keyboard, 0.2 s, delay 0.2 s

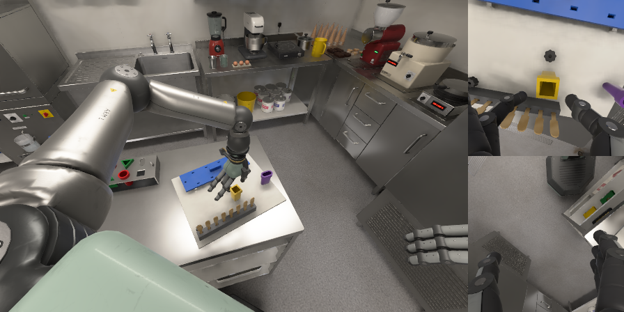R 413 386 81, 0 100 0, -90 0 43, 126, tips 0 -75 145, 23 74 147, 0 74 147, -23 74 147. L 4 628 428, -4 100 -2, 82 4 57, 54, tips 0 37 145, 23 -103 129, 0 -35 147, -23 -100 131. Base. Head 25 47. Camera 753, 0 74 68, 100 0 0

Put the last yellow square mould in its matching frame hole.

L> d1 f7 x5 thumb 0 -3 0 middle 0 6 0 ring 0 1 1
